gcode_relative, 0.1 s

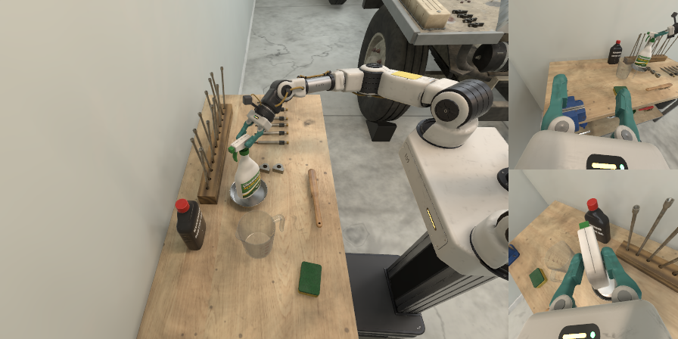R 643 -164 1216, 59 63 -50, 73 -69 0, 23. L 179 466 1250, 94 -30 -14, -32 -93 -18, 72. Camera 550 422 1801, 7 -62 -78, -100 -6 -5

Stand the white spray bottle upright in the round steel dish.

T1 G91 G1 X0.0 Y0.6 Z-9.4 A0.0 B0.0 C0.0 S0.2
